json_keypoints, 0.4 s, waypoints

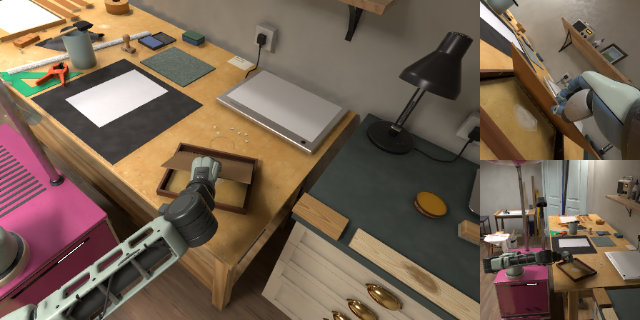R 711 419 997, -19 55 -81, -57 61 55, 0, tips 13 34 103, 17 47 104, 3 45 103, -10 42 100, -22 44 92. Camera 1025 66 1586, -35 57 -75, 79 61 9
{"arm": {"points": [734.5, 352.9, 1094.9, 716.9, 412.7, 991.8, 705.5, 424.9, 1002.8], "thumb": [13.1, 34.5, 103.1], "index": [17.1, 46.5, 103.9], "middle": [3.5, 44.8, 102.8], "ring": [-9.7, 41.6, 100.2], "little": [-22.5, 44.5, 91.6]}}

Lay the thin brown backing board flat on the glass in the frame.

{"arm": {"points": [733.5, 338.5, 1068.9, 722.1, 399.1, 965.5, 710.8, 411.7, 976.1], "thumb": [12.1, 62.2, 87.4], "index": [16.1, 25.5, 91.9], "middle": [3.7, 40.8, 100.7], "ring": [-9.7, 39.9, 100.3], "little": [-23.1, 44.5, 91.2]}}
